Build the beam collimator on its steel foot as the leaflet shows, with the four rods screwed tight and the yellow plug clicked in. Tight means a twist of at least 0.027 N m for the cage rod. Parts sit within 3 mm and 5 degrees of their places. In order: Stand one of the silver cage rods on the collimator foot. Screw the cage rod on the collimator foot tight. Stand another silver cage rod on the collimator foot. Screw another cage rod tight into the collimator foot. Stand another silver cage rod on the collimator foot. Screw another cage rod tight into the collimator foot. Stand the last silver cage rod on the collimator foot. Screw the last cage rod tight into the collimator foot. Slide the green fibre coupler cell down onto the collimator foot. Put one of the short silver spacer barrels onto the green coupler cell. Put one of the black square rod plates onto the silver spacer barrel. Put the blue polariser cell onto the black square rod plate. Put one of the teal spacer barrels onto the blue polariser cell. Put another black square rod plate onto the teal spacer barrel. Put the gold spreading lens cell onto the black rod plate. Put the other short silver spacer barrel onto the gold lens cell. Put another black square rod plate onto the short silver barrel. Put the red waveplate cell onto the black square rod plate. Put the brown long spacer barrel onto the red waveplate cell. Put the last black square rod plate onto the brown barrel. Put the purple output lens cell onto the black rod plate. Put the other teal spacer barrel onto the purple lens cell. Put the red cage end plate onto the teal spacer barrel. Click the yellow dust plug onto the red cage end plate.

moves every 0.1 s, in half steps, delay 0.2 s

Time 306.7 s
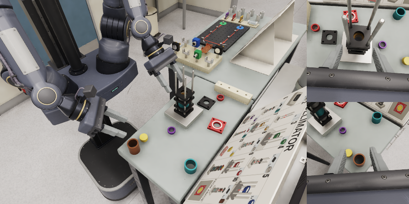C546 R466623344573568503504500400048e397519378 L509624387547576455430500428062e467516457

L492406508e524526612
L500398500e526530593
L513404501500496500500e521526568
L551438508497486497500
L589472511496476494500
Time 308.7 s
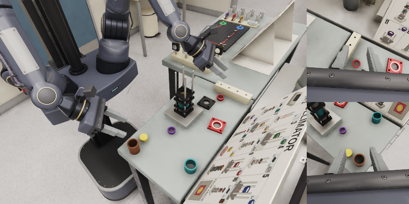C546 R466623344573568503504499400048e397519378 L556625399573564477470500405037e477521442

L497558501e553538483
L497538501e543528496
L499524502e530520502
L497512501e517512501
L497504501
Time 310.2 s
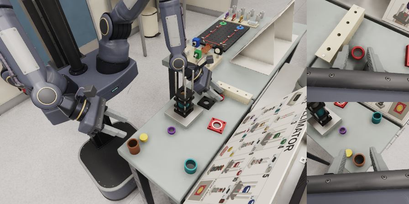C546 R467623344573568503504500400048e397519378 L555652398573564477470500405037e503539436

L497502501
hold
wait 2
L500498500500500500463
hold
hold
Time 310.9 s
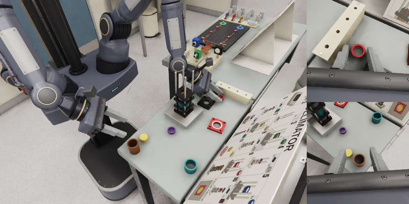C546 R467623344573568503504500400048e397519378 L555654398573564477470500405037e505542436

hold
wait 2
L497498501
hold
hold
L497480501
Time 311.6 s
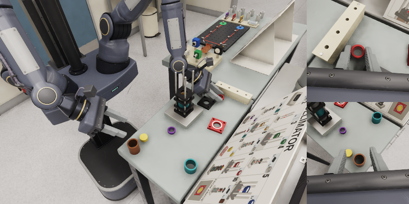C546 R467623344573568503504500400048e397519378 L555654398573564477470500405028e505542436

L495460502500504500500
L488442508500514500500
L480434511500522500500
L474438515500530500500
L471446516500534500500
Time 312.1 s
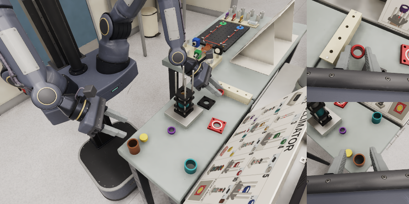C546 R467623344573568503504500400048e397519378 L554645399571564472463500407028e501536441

L470450515500538500500
L468452515498538499500
L468454515497536501500
L470454515499534502500
L477464512500526500500
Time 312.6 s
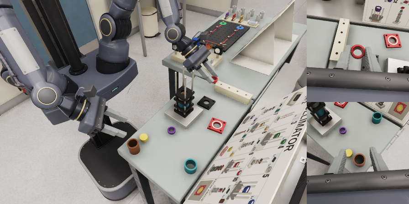C546 R467623344573568503504500400048e397519378 L546631403559564451436500423028e493526463

L485476509500518500500
L487484505500514500500e490502535
L490484504500512500500e493506536
L490486504500510500500e495508537
L487486505500510500500e498510540
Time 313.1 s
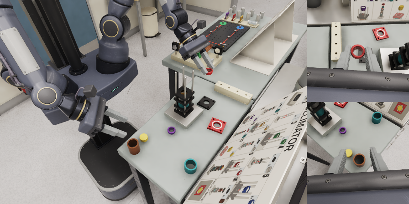C546 R467623344573568503504500400048e397519378 L541624406548565440422500437028e486523479

L487484505500510500500e498514547
L487484505500512500500
L487482505498514499500
L488480508498514499500
L488478508498514499500
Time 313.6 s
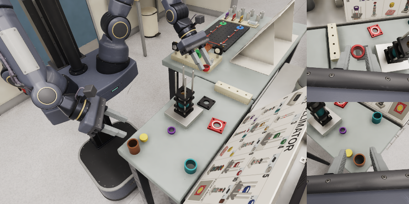C546 R467623344573568503504500400048e397519378 L539620407541565436416500446028e485526490

L486478507498514499500
L480474507500518500500e499542565
L470460505500528500500e496554576
L457448493500534500500e498552566
L446444473498536499500e509538536
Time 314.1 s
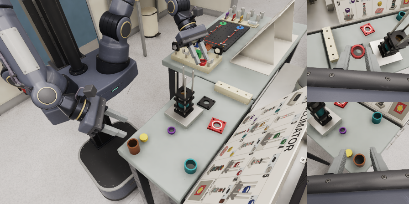C546 R467623344573568503504500400048e397519378 L535614409531565431409500459028e485535508

L439446455498536499500e521524513
L439450448500532500500e528516496
L446458453500528500500e527510488
L457464462500522500500e523506486
L468472473499516502500
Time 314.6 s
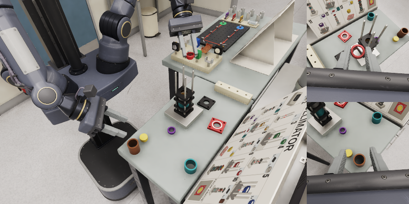C546 R467623344573568503504500400048e397519378 L521601400509565424401501489028e487544516

L477482484499510502500
L486490492
hold
hold
hold
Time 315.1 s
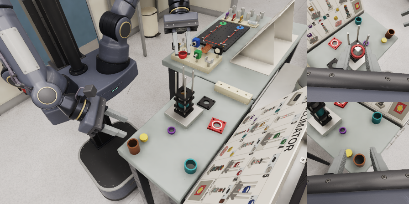C546 R467623344573568503504499400048e397519378 L515596395500565424400500499028e491545513

L497500481
L497502460
L498504447
L498504447
L497504455
L497504466499500497500e508480460
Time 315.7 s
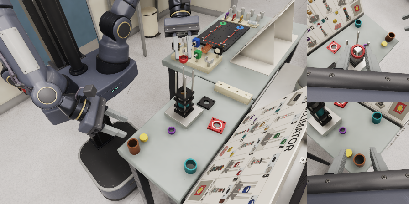C546 R467623344573568503504499400048e397519378 L515597388500565424400499499028e495541506

L497506481e505486474
L497506492e503494488
L497506501e502500496
hold
L497498501
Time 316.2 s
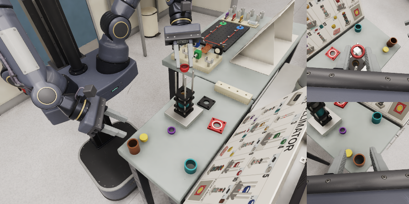C546 R467623344573568503504499400048e397519378 L515599380501564423400500499028e497537498

hold
hold
L497500501
L497502501
L496504500
L496506500
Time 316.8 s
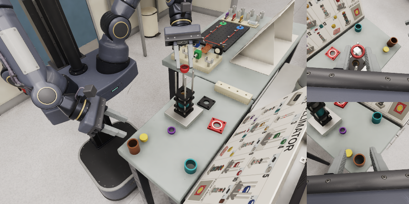C546 R467623344573568503504500400048e397519378 L515599380501564423400500500028e497537497

L497508501
L497510501
L497510501
L497498501
hold
